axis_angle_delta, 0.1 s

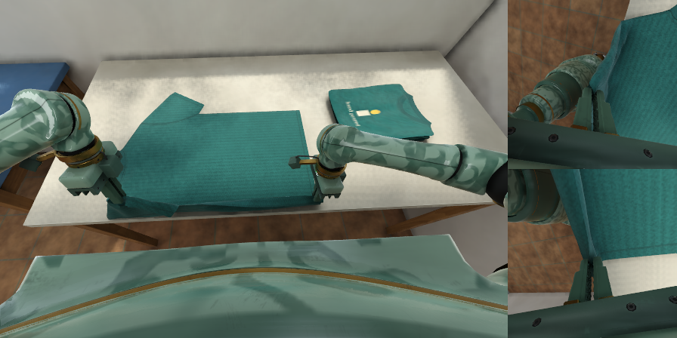R 303 -199 867, -22 0 -98, 98 1 -22, 6. L 285 305 981, -31 -1 -95, 95 0 -31, 5. Base. Camera 108 -3 1426, 46 -2 -89, -5 -100 0

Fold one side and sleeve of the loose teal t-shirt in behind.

right position: 0.8 0.0 0.2; rotation: 0.05 1.00 0.00 2.0; gripper: 0.7
left position: 2.4 0.0 0.4; rotation: -0.06 -1.00 0.00 0.5; gripper: 0.7
